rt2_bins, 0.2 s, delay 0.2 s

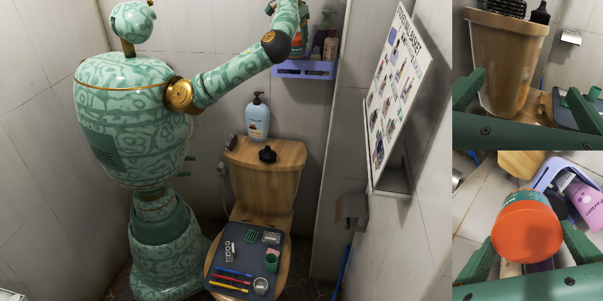R 496 -417 852, 25 -7 -97, 44 90 5, 82. L 262 4 237, 46 -89 0, -89 -46 -1, 106. Base. Camera -608 -885 1228, 64 49 -60, 56 -83 -7

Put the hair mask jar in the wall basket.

0 133 129 127 128 130 127 89 128 128 128 128 128 128 9 128 128 128
